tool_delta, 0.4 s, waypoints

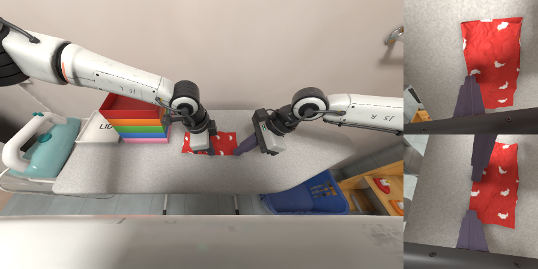R 133 445 234, -42 91 0, 0 0 100, 0. L 36 445 235, 27 96 0, 0 0 100, 0. Base. Head 0 55. Camera 1342, 0 82 57, 100 0 0

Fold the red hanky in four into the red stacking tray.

R499500503500500500501 L511500497500507500500 B500500500 E500500
